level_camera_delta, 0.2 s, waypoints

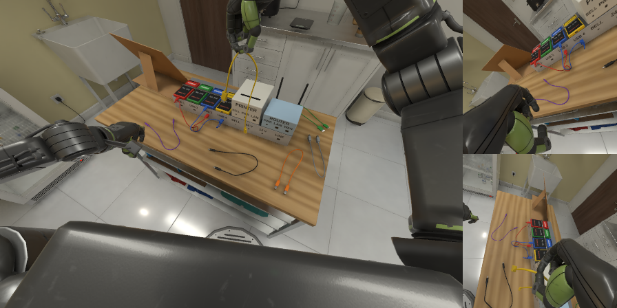R 20 176 395, -4 98 -18, -54 13 83, 0, tips 18 38 107, 19 51 108, 7 45 64, -10 43 56, -22 42 52. L -313 430 310, -11 99 10, -9 9 -99, 14, tips 17 -26 107, 17 -68 108, 6 -43 74, -10 -40 66, -22 -39 60. Base. Head 7 57. Camera 603, 0 84 55, 100 0 0

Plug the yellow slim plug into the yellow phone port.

R497500494497477499501t500505498i501496498m500500499r500500500l500500500 L514510512504520517501t500500500i500500500m500500500r500500500l500500500
